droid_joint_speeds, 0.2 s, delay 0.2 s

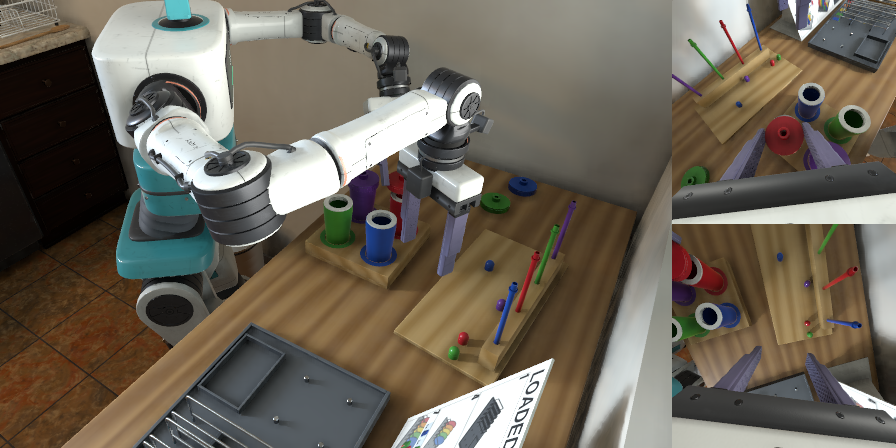R joints 118 69 -108 98 -79 97 6, 437 -402 1048, 0 0 -100, 38 -93 0, 81. L joints 87 14 -85 85 -83 61 -18, 477 -130 1004, 3 -57 -82, -100 -5 0, 68. Torso joints 385. Base. Camera 194 -978 1578, 13 77 -62, 99 -16 1

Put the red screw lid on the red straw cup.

[0.00, 0.00, 0.00, 0.00, 0.00, 0.00, 0.00, 0.36, -0.04, -0.03, -0.03, -0.03, -0.04, -0.04, -0.01, 0.55, 0.000, 0.000, 0.000, 0.00]
